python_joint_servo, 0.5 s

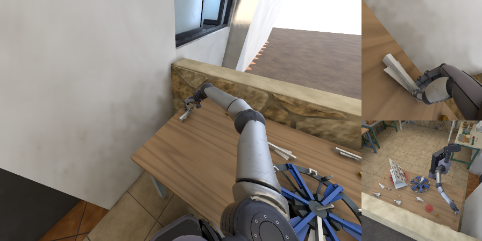R joints 95 50 70 50 -51 -51 -45, 634 -335 24, 0 0 -100, 85 53 0, 5, tips 13 29 104, 19 47 106, 5 47 106, -8 34 53. Torso joints 682. Base. Head -26 46. Camera 124 -37 537, 63 -30 -72, -43 -90 0
arm.servo_j([1.664, 0.878, 1.227, 0.868, -0.898, -0.896, -0.791])
arm.gripper.move(0.005)
arm.move_thumb(0.013, 0.029, 0.104)
arm.move_index(0.019, 0.047, 0.106)
arm.move_middle(0.005, 0.047, 0.106)
arm.move_ring(-0.008, 0.034, 0.053)
torso.move(0.682)
base.move(0.000, 0.000, 0.000)
head.move(-0.448, 0.798)

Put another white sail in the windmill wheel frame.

arm.servo_j([1.782, 0.882, 1.245, 0.873, -0.956, -1.013, -0.720])
arm.gripper.move(0.000)
arm.move_thumb(0.014, 0.044, 0.099)
arm.move_index(0.018, 0.040, 0.103)
arm.move_middle(0.005, 0.039, 0.102)
arm.move_ring(-0.008, 0.034, 0.050)
head.move(-0.447, 0.798)
